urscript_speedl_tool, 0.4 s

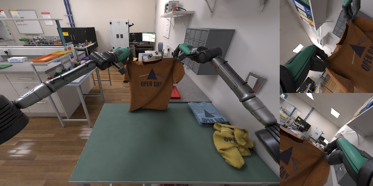R 206 169 650, -17 71 68, -17 -70 69, 0, tips 15 45 122, 23 57 126, 5 55 125, -12 50 122, -28 52 109. L -60 187 647, 20 65 74, -54 70 -47, 0, tips 17 -46 121, 20 -60 126, 5 -57 125, -12 -53 121, -28 -55 109. Base. Head 0 30. Camera 1448, 0 52 85, 100 0 0

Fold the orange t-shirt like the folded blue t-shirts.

speedl(in_tool([0.002, 0.001, 0.001, 0.00, 0.00, 0.00]), a=5) # right
rq_move(255) # right
set_thumb([0.000, 0.000, 0.000]) # right
set_index([0.000, 0.000, 0.000]) # right
set_middle([0.000, 0.000, 0.000]) # right
set_ring([0.000, 0.000, 0.000]) # right
set_little([0.000, 0.000, 0.000]) # right
speedl(in_tool([0.000, 0.000, 0.000, 0.00, 0.00, 0.00]), a=5) # left
rq_move(255) # left
set_thumb([0.000, 0.000, 0.000]) # left
set_index([0.000, 0.000, 0.000]) # left
set_middle([0.000, 0.000, 0.000]) # left
set_ring([0.000, 0.000, 0.000]) # left
set_little([0.000, 0.000, 0.000]) # left
set_base([0.000, 0.000, 0.000])
set_head([0.00, 0.00])
